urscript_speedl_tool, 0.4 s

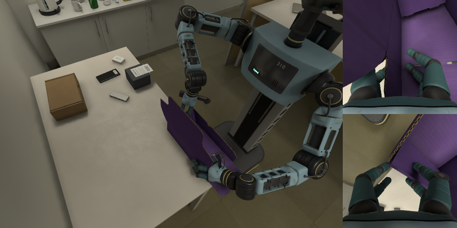R 97 747 577, -9 100 3, -29 0 -96, 46, tips 19 -28 131, 19 34 131, -19 21 130, -19 -28 131. L 142 783 313, -62 52 58, 78 31 55, 26, tips 19 21 131, 19 -21 131, -19 -21 131, -19 21 131. Base. Camera 1618, 2 80 59, 100 -3 0

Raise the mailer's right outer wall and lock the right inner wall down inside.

speedl(in_tool([-0.005, 0.015, -0.007, -0.06, -0.31, -0.21]), a=5) # right
rq_move(195) # right
set_thumb([0.000, 0.017, -0.003]) # right
set_index([0.000, -0.020, -0.001]) # right
set_middle([0.000, -0.018, -0.003]) # right
set_ring([0.000, 0.017, -0.001]) # right
speedl(in_tool([0.000, 0.000, 0.000, 0.00, 0.00, 0.00]), a=5) # left
rq_move(229) # left
set_thumb([0.000, 0.000, 0.000]) # left
set_index([0.000, 0.000, 0.000]) # left
set_middle([0.000, 0.000, 0.000]) # left
set_ring([0.000, 0.000, 0.000]) # left
set_base([0.000, 0.000, 0.000])
